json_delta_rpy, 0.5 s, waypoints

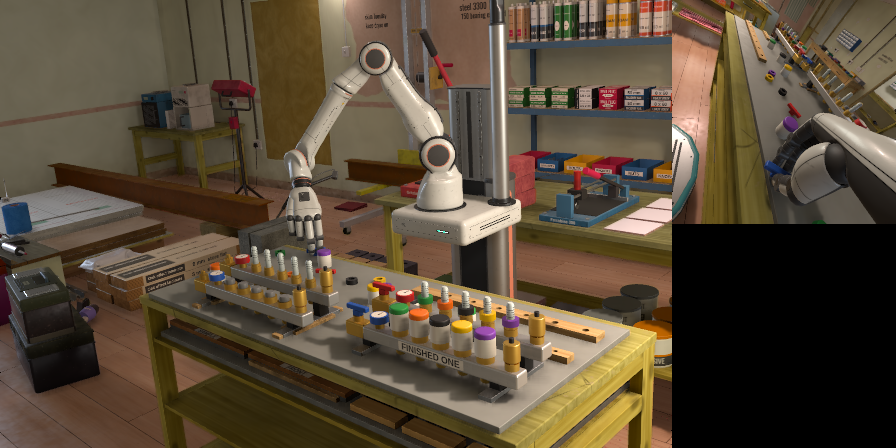R 420 -226 44, 0 1 -100, 65 76 0, 8, tips 21 52 176, 34 81 178, 9 82 178, -14 57 90, -30 57 80. Base. Camera 1916 1473 742, -66 -70 -27, -71 70 -8

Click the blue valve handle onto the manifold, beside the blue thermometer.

{"arm": {"position": {"x": 47.7, "y": 0.5, "z": 62.7}, "rotation": {"roll": 0.0, "pitch": -0.1, "yaw": -7.6}, "grip": 0.00, "thumb": {"thumb_x": 2.4, "thumb_y": 20.9, "thumb_z": -7.2}, "index": {"index_x": -2.1, "index_y": -10.6, "index_z": -3.8}, "middle": {"middle_x": -0.7, "middle_y": -9.0, "middle_z": -4.2}, "ring": {"ring_x": -0.4, "ring_y": 1.1, "ring_z": -7.2}, "little": {"little_x": 0.2, "little_y": 1.8, "little_z": -5.7}}, "base": {"forward": 0.0, "left": 0.1, "turn_left": 0.0}}
